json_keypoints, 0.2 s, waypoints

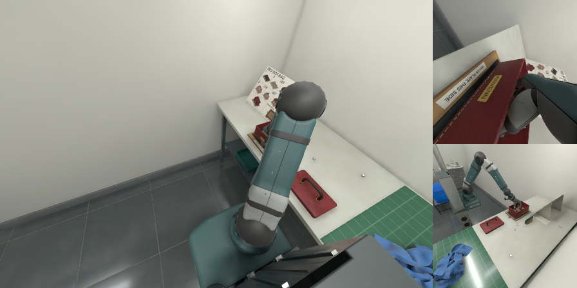R 447 -415 53, -13 -52 -84, 99 -13 -8, 52, tips 15 1 125, 15 92 126, 6 44 74. Base. Head -23 49. Camera 12 143 712, 60 -25 -76, -39 -92 0
{"arm": {"points": [463.3, -352.9, 154.0, 411.7, -410.4, 55.4, 482.6, -419.9, 50.0], "thumb": [14.7, 1.2, 124.6], "index": [15.0, 92.2, 125.6], "middle": [6.4, 43.6, 73.6]}, "base": [0.0, 0.0, 0.000], "head": [-0.397, 0.859]}

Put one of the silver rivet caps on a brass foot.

{"arm": {"points": [462.1, -353.1, 184.1, 414.5, -411.3, 84.9, 480.0, -419.2, 80.2], "thumb": [14.7, 6.2, 124.6], "index": [15.0, 87.2, 125.6], "middle": [6.5, 43.3, 74.6]}, "base": [0.7, 0.0, 0.000]}
